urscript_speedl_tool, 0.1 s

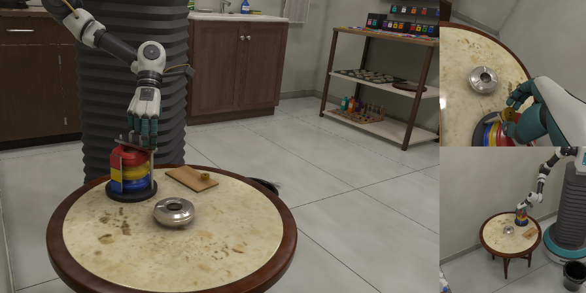R -153 373 915, -1 100 0, 2 0 -100, 27, tips 15 26 124, 24 68 125, 6 68 125, -10 40 63, -21 39 58. Base. Camera 1030, 2 38 93, 100 -6 0

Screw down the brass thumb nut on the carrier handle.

speedl(in_tool([0.007, 0.000, -0.001, -0.03, 0.04, -1.74]), a=5)
rq_move(183)
set_thumb([0.000, 0.000, 0.000])
set_index([0.000, 0.000, 0.000])
set_middle([0.000, 0.000, 0.000])
set_ring([0.000, 0.001, 0.009])
set_little([0.000, 0.000, 0.000])
set_base([0.000, 0.000, 0.00])
